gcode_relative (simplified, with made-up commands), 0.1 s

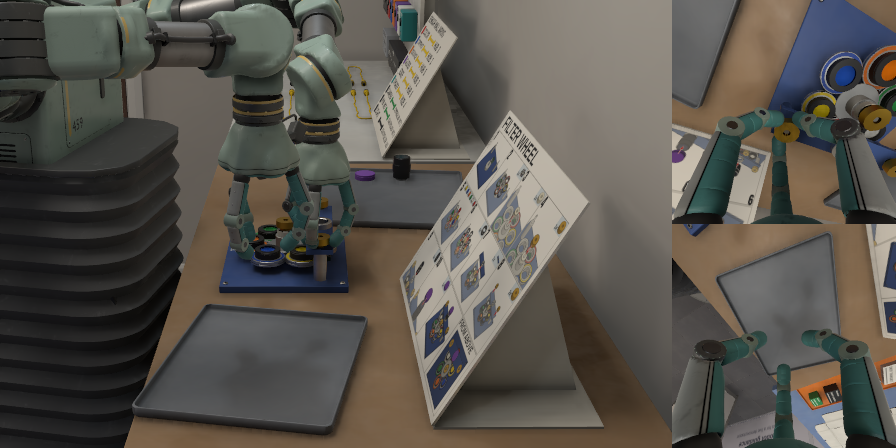R 457 -302 158, 0 0 -100, 69 -73 0, 46, tips 0 -31 146, 27 16 147, -27 15 146. L 481 -72 78, 0 0 -100, -91 42 0, 21, tips 0 19 146, 14 -1 143, -15 -16 146. Base. Camera 754 -1381 573, -17 93 -33, 98 19 1

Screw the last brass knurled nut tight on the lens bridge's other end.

T2 G91 G1 X0.0 Y0.0 Z0.0 A0.0 B0.0 C0.0 S6.5
